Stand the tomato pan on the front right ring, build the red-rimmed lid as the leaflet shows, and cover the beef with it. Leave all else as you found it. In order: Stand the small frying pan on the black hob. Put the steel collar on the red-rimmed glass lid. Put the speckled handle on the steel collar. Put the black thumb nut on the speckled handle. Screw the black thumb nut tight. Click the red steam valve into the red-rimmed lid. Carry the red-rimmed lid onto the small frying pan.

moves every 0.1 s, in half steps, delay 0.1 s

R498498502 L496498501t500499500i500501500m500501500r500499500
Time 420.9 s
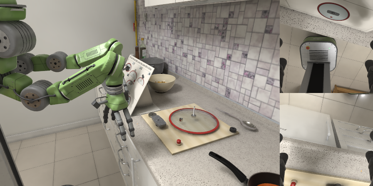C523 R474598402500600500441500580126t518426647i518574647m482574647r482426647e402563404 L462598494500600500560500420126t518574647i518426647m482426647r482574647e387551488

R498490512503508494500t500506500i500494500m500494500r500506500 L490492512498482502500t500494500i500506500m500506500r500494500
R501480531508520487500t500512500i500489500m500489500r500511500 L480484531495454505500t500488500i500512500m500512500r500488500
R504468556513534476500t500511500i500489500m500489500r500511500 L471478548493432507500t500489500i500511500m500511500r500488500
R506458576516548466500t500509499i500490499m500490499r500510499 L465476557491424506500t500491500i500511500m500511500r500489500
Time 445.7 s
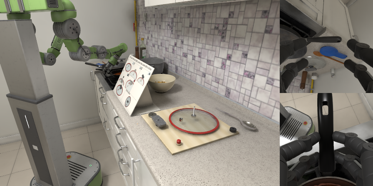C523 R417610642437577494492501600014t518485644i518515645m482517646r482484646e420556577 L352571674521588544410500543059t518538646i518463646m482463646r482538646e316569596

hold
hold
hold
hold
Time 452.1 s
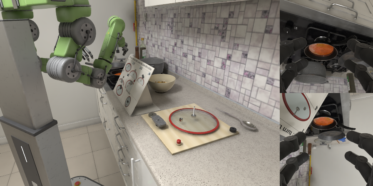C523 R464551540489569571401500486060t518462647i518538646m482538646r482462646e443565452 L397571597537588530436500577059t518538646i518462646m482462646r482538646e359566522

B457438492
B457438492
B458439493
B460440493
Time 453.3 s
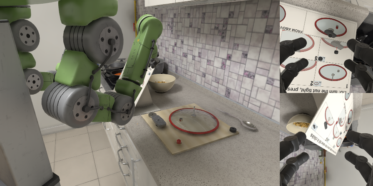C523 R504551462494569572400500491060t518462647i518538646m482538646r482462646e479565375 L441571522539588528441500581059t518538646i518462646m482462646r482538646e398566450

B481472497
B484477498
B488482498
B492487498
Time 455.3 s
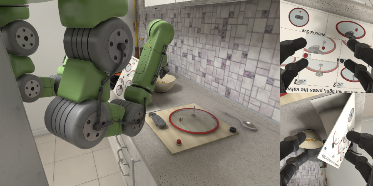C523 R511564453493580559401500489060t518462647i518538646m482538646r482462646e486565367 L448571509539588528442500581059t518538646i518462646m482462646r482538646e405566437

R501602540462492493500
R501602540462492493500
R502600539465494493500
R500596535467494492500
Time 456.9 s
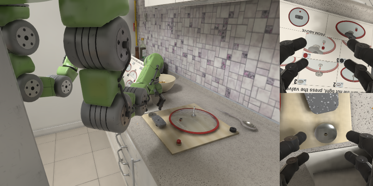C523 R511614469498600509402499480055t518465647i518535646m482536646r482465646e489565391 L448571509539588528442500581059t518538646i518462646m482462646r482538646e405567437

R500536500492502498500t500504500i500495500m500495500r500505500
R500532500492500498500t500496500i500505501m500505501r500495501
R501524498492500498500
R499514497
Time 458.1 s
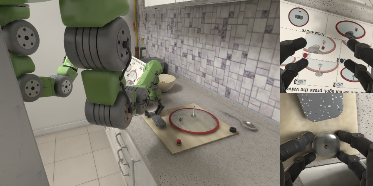C523 R511622469499600502402500481031t518477647i518524647m482524647r482476647e489566394 L448571510539588528442500581059t518538646i518462646m482462646r482538646e405567437

Rt500502500i500498500m500497500r500502500
Rt500504499i500495499m500494499r500505499
Rt500505499i500494499m500494499r500506499
R500488496502500501500t500506499i500492498m500493498r500508498
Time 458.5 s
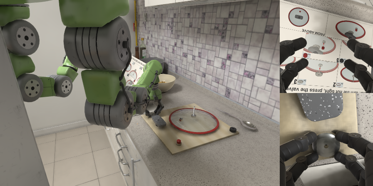C523 R511622469499600502402500481024t518480646i518520646m482519646r482480646e489566394 L448571509539588528442500581059t518538646i518462646m482462646r482538646e405567437

R502468489504498500500
R517450483507496500500t500504499i500493498m500493498r500508498
R545440476504496500500i500492497m500492497r500509497
R572440473502494501500t500505498i500491497m500491497r500511497
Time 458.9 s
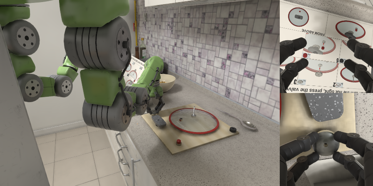C523 R516613466499600506402500479020t519483646i518518646m482518646r482480646e491564391 L448571510539588528442500581059t518538646i518462646m482462646r482538646e405567437

R588448474498492499500t500506498i500489496m500490496r500512496
R597454474496492500500t500507498i500488496m500488496r500513496e544454512 Le501502503
R599454475496492500500t500508497i500487495m500487495r500515495
R597456474497492498500r500514495
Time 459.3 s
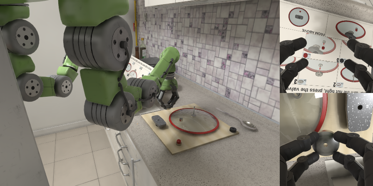C523 R535603461498600504404500474019t519483646i518518646m482517646r482480646e499555392 L448571510539588528442500581059t518538646i518462646m482462646r482538646e405567437

R596460472497492498500t499506498i500490497m500490497r500512496
R594468472497494498500t499504498i500492497m500492497r500510496
R588482474497496498500t499503499i500493498m500493498r500509497
R574496477497498498500i500494498m500495498r500507497
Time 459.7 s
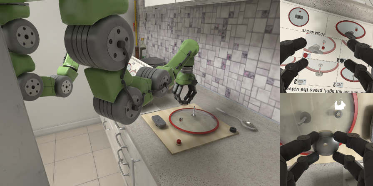C523 R555597456499600502405499469020t519483646i518518646m482517646r482480646e510548394 L448571509539588528442500581059t518538646i518462646m482462646r482538646e405567437

R556500480m500494498r500508497
R533500487499500497500
R514498492499500497500i500493498
hold
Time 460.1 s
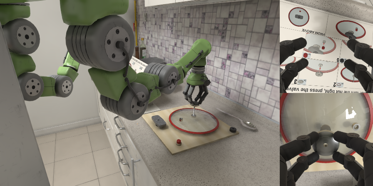C523 R564597453500600500405500469020t519483646i518518646m482517646r482480646e514546395 L448571509539588528442500581059t518538646i518462646m482462646r482538646e405567437

R497498498
hold
hold
R497510501
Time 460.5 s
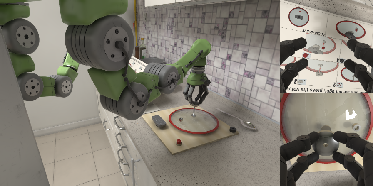C523 R563597453500600500405500469020t519482646i518518646m482517646r482480646e514546395 L448571509539588528442500581059t518538646i518462646m482462646r482538646e405567437

R497522501
R497530498t500503499i500494498m500495498r500507498
R497534498i500495498
R498542499
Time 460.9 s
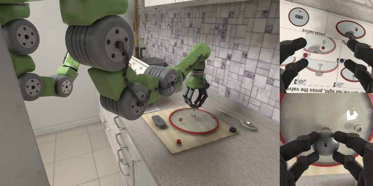C523 R563603454500600500405500469020t519483646i518518646m482517646r482480646e513550395 L448571509539588528442500581059t518538646i518462646m482462646r482538646e405567437

R498548499
R499542497i500494498m500494498
R499532497i500493498r500508498
R499518497
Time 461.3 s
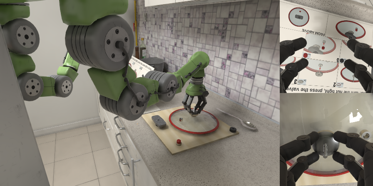C523 R563612454500600500405500469020t519482646i518518646m482517646r482480646e513554394 L448571509539588528442500581059t518538646i518462646m482462646r482538646e405567437

Rr500509497
Rr500508497
Ri500494498
Rt500502499i500495498m500495498r500507498
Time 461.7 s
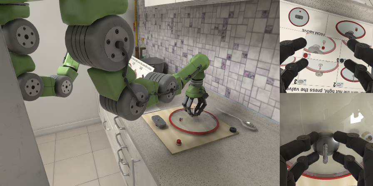C523 R563613454500600500405500469020t519483646i518518646m482517646r482480646e513555394 L448571509539588528442500581059t518538646i518462646m482462646r482538646e405567437

Rt500496500i500501500m500502500r500501499
Rt500485501i500513501m500514501r500488500
Rt500478501i500522501m500523501r500480500
R498494499t500482501i500520501m500521501r500480501
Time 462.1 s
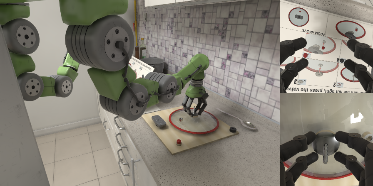C523 R563613454500600500405500469043t519469647i518529647m482528647r482471646e513555394 L448571509539588528442500581059t518538646i518462646m482462646r482538646e405567437

R498476499r500488500
R497454498r500495500
R497430498
R489422496
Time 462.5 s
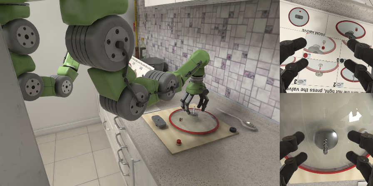C523 R563605454500600501405500469065t519460647i518540647m482541647r482459647e513551394 L448571509539588528442500581059t518538646i518462646m482462646r482538646e405567437

R455440489500498500500
R417470483497496501500
R396494479497496501500
R389506480499496502500
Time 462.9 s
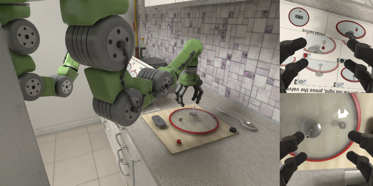C523 R549596451501600500406501467065t519460647i518540647m482541647r482459647e504551390 L448571509539588528442500581059t518538646i518462646m482462646r482538646e405567437

R391518479499494502500
R397524480
R408534482499496502500
R419538484499496502500
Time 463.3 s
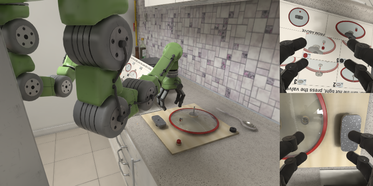C523 R528601448501600501407501464065t519460647i518540647m482541647r482459647e492557381 L448571509539588528442500581059t518538646i518462646m482462646r482538646e405567437

R436532487
R455522489499498502500
R476512493
hold
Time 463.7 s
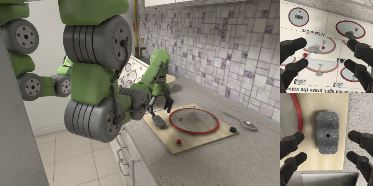C523 R518606446500600500407500462065t519460647i518540647m482541647r482459647e488561377 L448571509539588528442500581059t518538646i518462646m482462646r482538646e405567437

hold
hold
R499498497
R499500497t500502500i500498500m500497500r500503500
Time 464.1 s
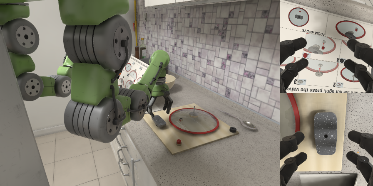C523 R518606446500600500407500462065t519460647i518540647m482541647r482459647e488561377 L448571509539588528442500581059t518538646i518462646m482462646r482538646e405567437

R499518497t500504499i500495499m500495499r500506499
R500536500t500512498i500483497m500483497r500517497
R500546500t500503500i500496500m500496500r500504500
R500544500t500497501i500504501m500503501r500496501
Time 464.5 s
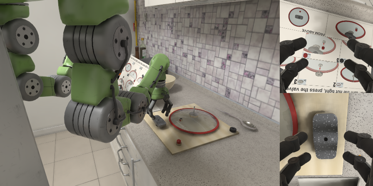C523 R518613446500600500407500462046t519468646i518530645m482530645r482470645e488565377 L448571509539588528442500581059t518538646i518462646m482462646r482538646e405567437

R501540498
R499530497
R499516497m500502500
R499504497
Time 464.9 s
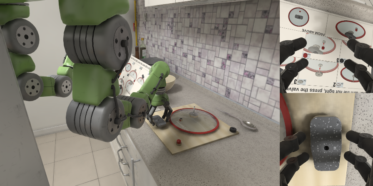C523 R518619446500600500407500462060t519462647i518538647m482537647r482463646e487568376 L448571509539588528442500581059t518538646i518462646m482462646r482538646e405567437

hold
hold
Rt500506500i500494500m500494500r500506500
Rt500512500i500489500m500489500r500511500
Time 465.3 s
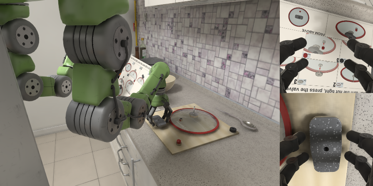C523 R518619446500600500407500462058t519463647i518537647m482537647r482463647e487568376 L448571509539588528442500581059t518538646i518462646m482462646r482538646e405567437

Rt500512500i500488500m500488500r500512500
Rt500509497i500487497m500487497r500513497
Rt500520493i500471490m500471490r500529490
Rt500531486i500457478m500457479r500543479
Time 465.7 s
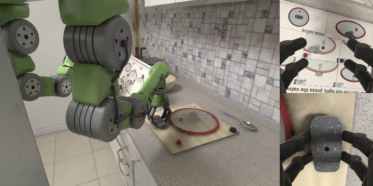C523 R518619446500600500407500462039t519473646i518528646m482527646r482473646e487568376 L448571509539588528442500581059t518538646i518462646m482462646r482538646e405567437

R499488497t500532485i500455476m500455476r500545476
R499468497
R512450500m500456477r500544477
R535438504
